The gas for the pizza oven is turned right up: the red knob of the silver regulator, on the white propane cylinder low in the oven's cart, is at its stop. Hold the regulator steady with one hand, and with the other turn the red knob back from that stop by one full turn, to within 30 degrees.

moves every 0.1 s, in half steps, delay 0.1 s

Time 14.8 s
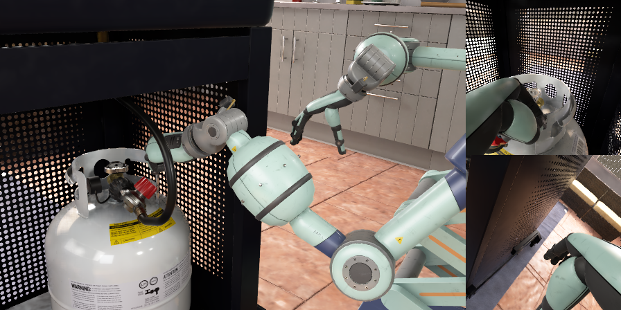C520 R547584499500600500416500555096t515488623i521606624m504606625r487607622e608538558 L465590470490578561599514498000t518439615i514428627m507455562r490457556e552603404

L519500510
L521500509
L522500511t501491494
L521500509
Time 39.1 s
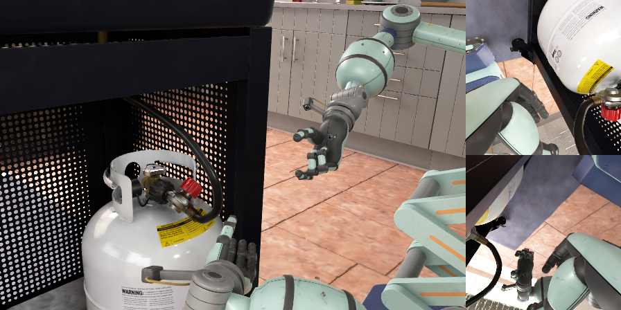C520 R527574447429478434516587454032t515514624i515579625m506544574r490540566e601526549 L498598414515462591483408465044t515482624i521424625m504423625r487423622e569600356

R469496472430534455500t500499500 L479514496498504490500e472480494
R467498472430532455500 L477510501497504493500e469476493
R465500478430532455500 L474508506496504495500e468478500
R464500480429532453500 L476506510495504498500
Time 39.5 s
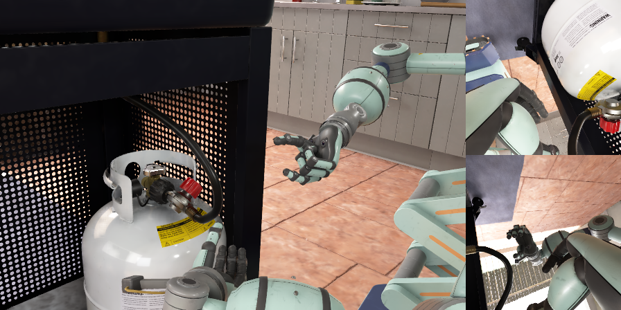C520 R520573443410478462522551417034t515513624i515580625m506544575r490540566e600547547 L494600414517463592478408467044t515482624i521424625m504423625r487423622e563596356

R463500483429532453500 L477504512495504498500
R462502485430530455500e500588459 L477504514496502500500
R459504491430530455500e501580454 L478502515496502500500
R460504492430532455500 L478502515494504500500
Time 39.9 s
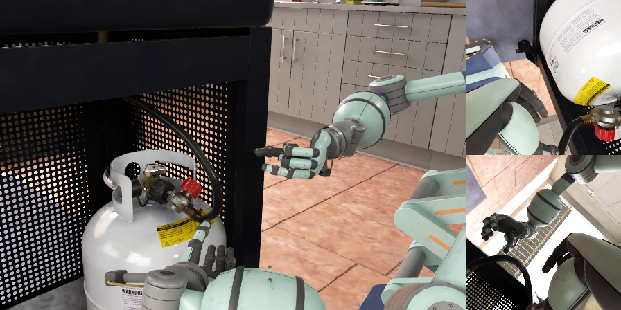C520 R511575441400500492508494401033t515513624i515580625m506544575r490540566e599566538 L489601417519466592477407471044t515482624i521424625m504423625r487423622e557594359

R459502495428534456500 L478500515494504502500
R458502498429534458500e501558439 L479500517496502502500
R458504502429534458500e495536439 L480500519496502502500
R460502508428536460500e483508448 L480500519494504502500
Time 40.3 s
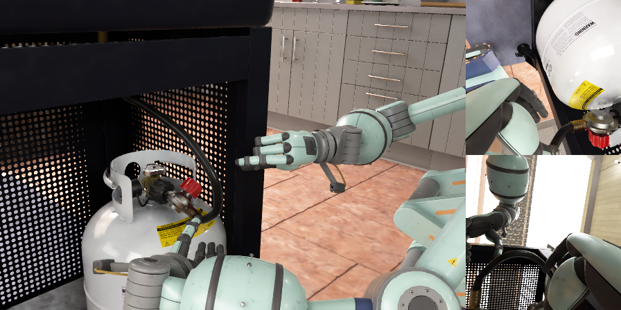C520 R501577441408537509469442424033t515513624i515580625m506544575r490540566e599578525 L485601421522470593477406475044t515482624i521424625m504423625r487423622e551591363

R463500511428540462500e474484457 L479500517494504502500
R465500514429544464500e469470461 L479502517494502502500
R468500517430546466500e470462463 L479500517496502502500
R472504520431548468500e470456465 L480500519496502502500
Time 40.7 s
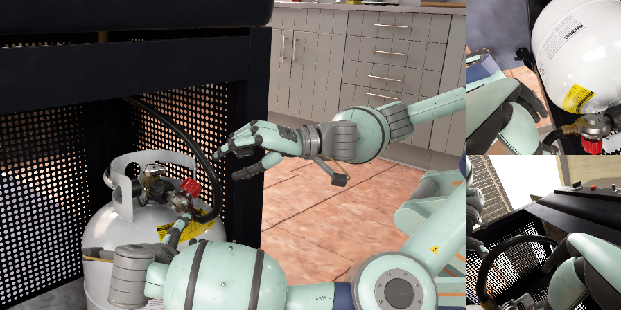C520 R496578444422562510438428470033t515513624i515580625m506544575r490540566e593573517 L481602425524473593478405478044t515482624i521424625m504423625r487423622e546588367

R477504522431550470500e470452465 L480500519494504502500
R485506526435554473500e473450466 L479502517494504502500
R491506525443552476500e477450470 L480500515496502502500
R495506519458540481500e482456477 L486500512496502502500
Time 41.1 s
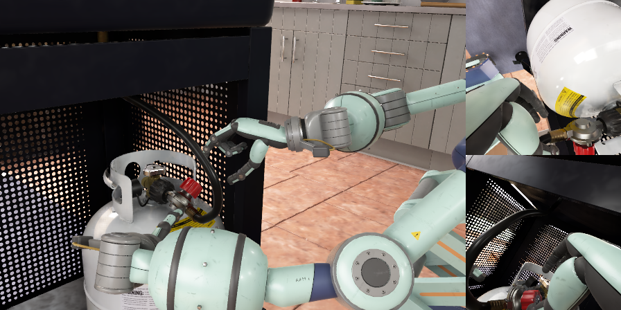C520 R493580449439579502425442530033t515513624i515580625m506544575r490540566e587562510 L477602428527477593479404482044t515482624i521424625m504423625r487423622e540584372

R498504512473526487500e490472487 L492500507
R500502504e496486495 L497500503
hold
hold
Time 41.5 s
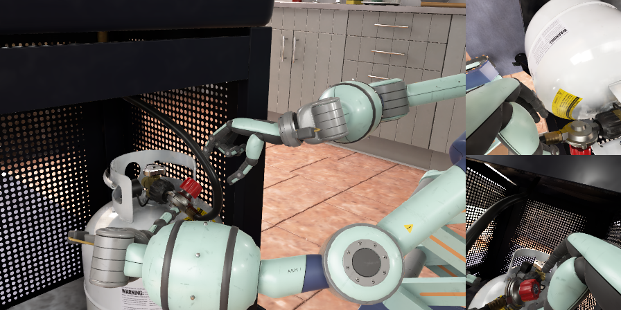C520 R493581451444583499426450545033t515513624i515580625m506544575r490540566e586558508 L476602429528478593479404483044t515482624i521424625m504423625r487423622e539584373

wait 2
R493502503496500502500 L500500506
R486506503493502503500 L502500510
R481510506491502504500 L502500516
R476512505487502505500 L503498518
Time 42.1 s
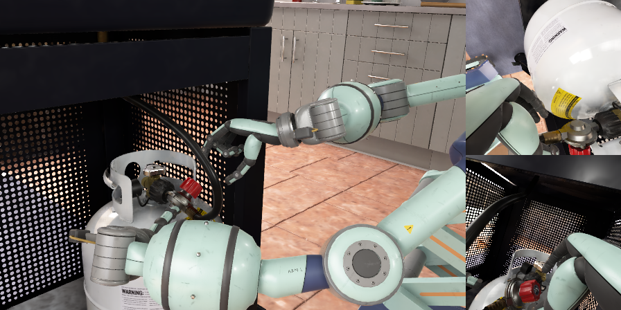C520 R491582451442582496427451547033t515513624i515580625m506544575r490540566e586560507 L476602431528478593479404483044t515482624i521424625m504423625r487423622e540584374

R473514509485502506500 L504500520501498502500
R473514509485502506500 L503500518
R474516506485502506500 L506500519
R478518505485502506500 L504498520
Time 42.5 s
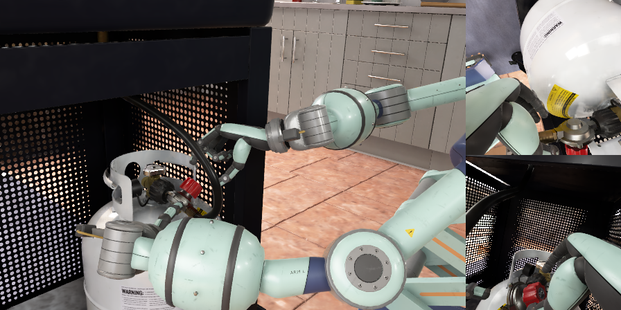C520 R485584452439578489430453553033t515513624i515580625m506544575r490540566e587563506 L477602435527477594480404482044t515482624i521424625m504423625r487423622e541586374

R481520508486504508500 L504498520
R484524509486504508500 L504496520
R488526507488504507500e505514496 L506496519
R490528508487504505500e506514498 L505496517
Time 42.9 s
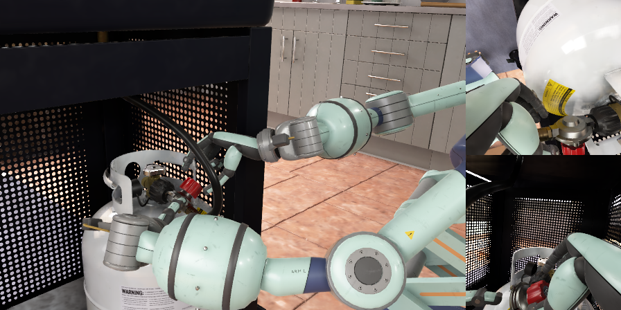C520 R481589454434573482434455560033t515513624i515580625m506544575r490540566e588566505 L478601439527477594480404482044t515482624i521424625m504423625r487423622e541588375

R494522507489504505500e506514498 L503498514
R496516506 L502498510
R497508503498502501500
hold
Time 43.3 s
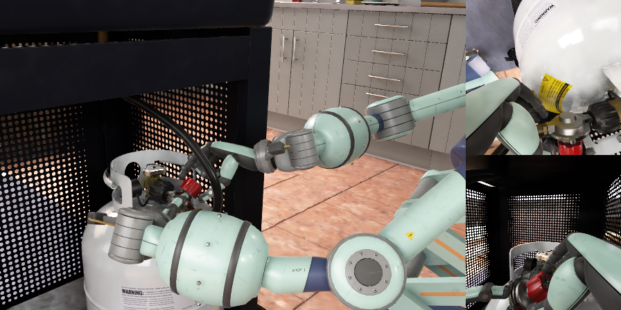C520 R480593455432571480436457564033t515513624i515580625m506544575r490540566e589569504 L479600442527477594480404482044t515482624i521424625m504423625r487423622e542588376

R500500500
hold
Lt500498500i500501500m500502500r500502500
Lt500494500i500505500m500505500r500505500
Lm500505500r500505500
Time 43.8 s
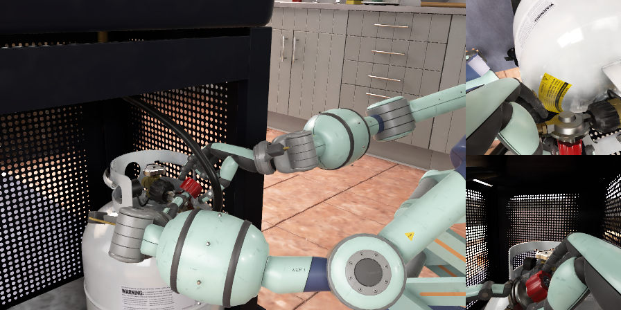C520 R480593455432570480437457565033t515513624i515580625m506544575r490540566e589569504 L479600442527477594480404482040t515481625i521425625m504425625r487425622e542588376

Lt500495500i500505500m500505500r500505500
Lt500496500i500504500m500505500r500505500
Lt500496500i500504500m500505500r500505500
Lt499496500i500504500m500505500r500505500
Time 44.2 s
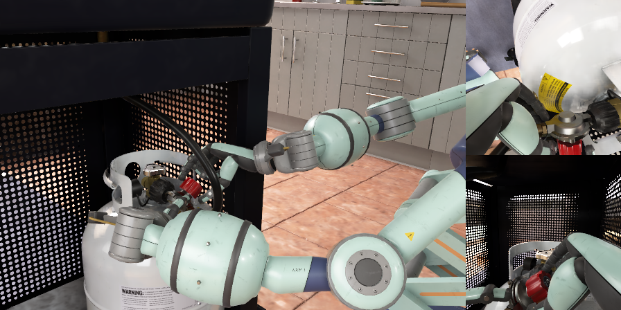C520 R480593455432570480437457565033t515513624i515580625m506544575r490540566e589569504 L479600442527477594480404482027t516474625i521432625m504433625r487432622e542588376

Lt499496500i500504500m500505500r500505500
Lt500495500i500504500m500505500r500505500
Lt500495500i500505500m500505500r500505500
Lt500495500i500499500m500506500r500505500
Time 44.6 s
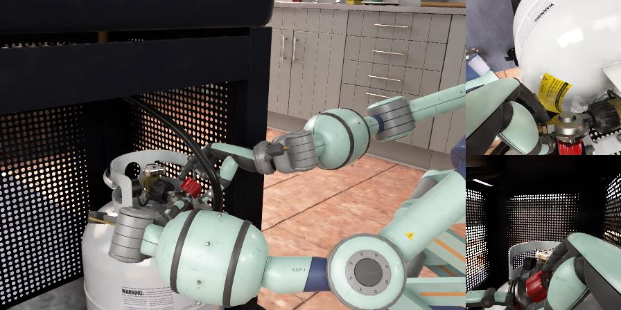C520 R480593455432570480437457565033t515513624i515580625m506544575r490540566e589569504 L479600442527477594480404483018t515469625i521435626m504437626r487437622e542588376

Lt500495500i500499500m500500499r500505500
Lt500495500r500506500
Lt501494498i500505499m500505498r500503500
Lt502481492i499514496m500511497
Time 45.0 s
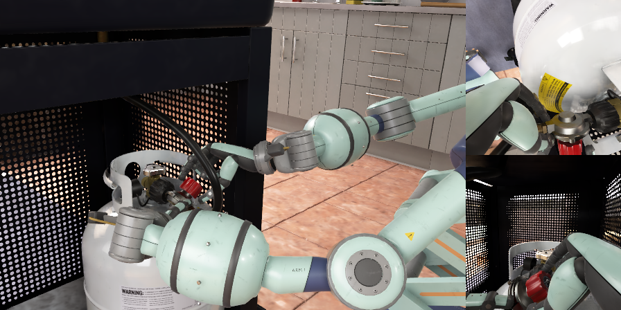C520 R480593455432570480437457565033t515513624i515580625m506544575r490540566e589569504 L479600442527477594480404482016t515466625i521434626m504437626r487444622e542588376

Lt504470485i499520493m500514495
Lt503476490i499515495m501511496
L500500500496500502500i499515495m501511495
L500500500493500505500t502477490
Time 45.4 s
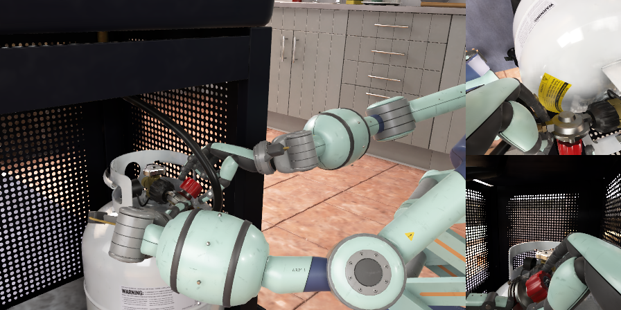C520 R480593455432570480437457565033t515513624i515580625m506544575r490540566e589569504 L479600442527478594481403483012t516464624i521436625m504438626r487443622e542588376

L498500501494500507500
L498500501494500507500
hold
hold
